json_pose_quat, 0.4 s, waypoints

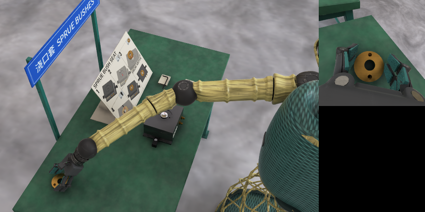R 1012 343 32, 52 46 -72, 66 -75 0, 80. Camera 392 901 1477, 17 -60 -78, -95 -31 2
{"arm": {"position": [1.012, 0.343, 0.032], "rotation": [0.134, -0.867, -0.327, -0.352], "gripper": 0.080}}

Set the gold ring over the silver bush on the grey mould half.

{"arm": {"position": [1.012, 0.343, 0.035], "rotation": [0.133, -0.868, -0.324, -0.352], "gripper": 0.070}}
